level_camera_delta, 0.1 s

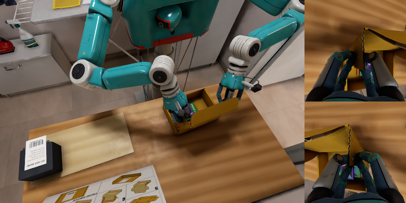R 107 550 237, 38 86 -35, -76 51 40, 5, tips 0 -8 124, 9 0 122, 0 10 122, -8 0 123. L 286 554 300, -6 86 -51, -32 -50 -81, 5, tips 0 9 124, 8 0 122, 0 -9 123, -9 0 123. Base. Camera 708, -1 87 49, 100 1 0

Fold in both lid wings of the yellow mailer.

R506505501501514500495t500517489i486499492m499482490r519499488 L492501496500487500495t500484490i483499489m500519489r519499488 B500500500
